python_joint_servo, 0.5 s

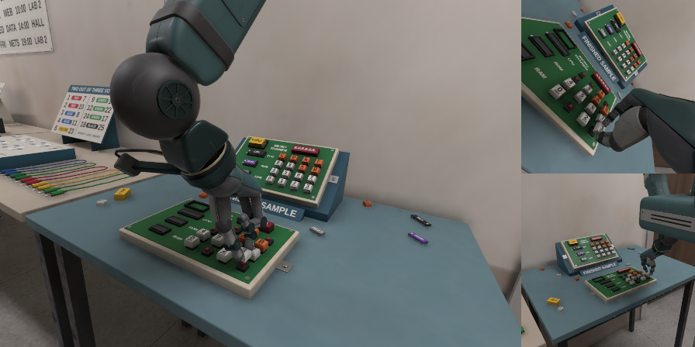R joints 14 75 140 -74 -19, 335 -63 60, 1 -20 -98, 100 2 0, 5, tips 15 32 124, 16 60 125, 7 44 73. Torso joints 842. Base. Camera 63 -249 272, 82 50 -29, 53 -85 5
arm.servo_j([0.238, 1.304, 2.448, -1.286, -0.329])
arm.gripper.move(0.005)
arm.move_thumb(0.015, 0.032, 0.124)
arm.move_index(0.016, 0.060, 0.125)
arm.move_middle(0.007, 0.044, 0.073)
torso.move(0.842)
base.move(0.000, 0.000, 0.000)

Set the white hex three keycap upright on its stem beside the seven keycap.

arm.servo_j([0.237, 1.330, 2.428, -1.289, -0.328])
arm.gripper.move(0.004)
arm.move_thumb(0.015, 0.033, 0.124)
arm.move_index(0.016, 0.059, 0.125)
